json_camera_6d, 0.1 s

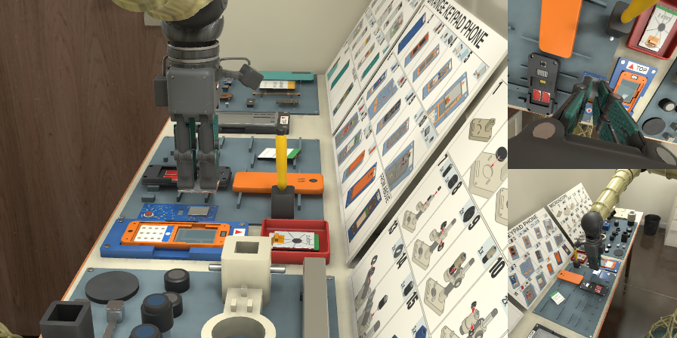R -73 4 869, 0 92 39, -7 39 -92, 13. Base. Camera 404, 0 -92 -39
{"arm": {"position": [-0.073, 0.004, 0.869], "rotation": [0.997, 0.025, -0.070, -0.074, 0.387, -0.919], "gripper": 0.013}, "base": [0.000, 0.000, 0.000]}

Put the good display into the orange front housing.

{"arm": {"position": [-0.073, 0.027, 0.833], "rotation": [0.997, 0.027, -0.069, -0.075, 0.381, -0.921], "gripper": 0.008}, "base": [0.000, 0.000, 0.000]}
